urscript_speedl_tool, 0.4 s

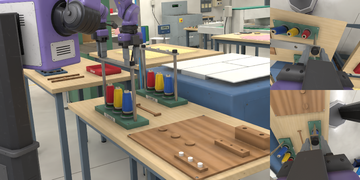R -29 256 1476, 0 100 -1, -83 -1 -56, 37. L -178 255 1748, 0 100 0, -46 0 89, 37. Base. Camera 534, -1 25 97, 100 6 0

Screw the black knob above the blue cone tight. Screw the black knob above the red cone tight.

speedl(in_tool([0.001, -0.002, -0.002, 0.00, 0.01, -1.96]), a=5) # right
rq_move(155) # right
speedl(in_tool([0.000, -0.001, 0.001, 0.00, 0.00, -1.95]), a=5) # left
rq_move(155) # left
set_base([0.000, 0.000, 0.000])
